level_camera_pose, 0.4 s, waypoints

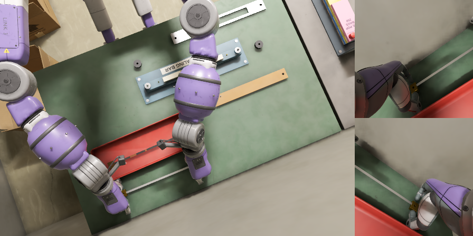R -169 933 -166, 0 100 0, 38 -1 -93, 18, tips 17 23 106, 17 70 107, 6 44 74, -10 40 66. L 61 933 -72, 0 100 0, -38 0 92, 18, tips 17 -24 107, 17 -70 107, 6 -44 74, -10 -40 66. Base. Camera 933, 1 100 9, 100 -1 0
R458733208500600500538499407018t500500500i500500500m500500500r500500500 L515733232500600500462500592018t500500500i500500500m500500500r500500500 B500500500

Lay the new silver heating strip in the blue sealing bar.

R458735208500600499538499407018i500499499 L515735232500600500461500592018t500499499
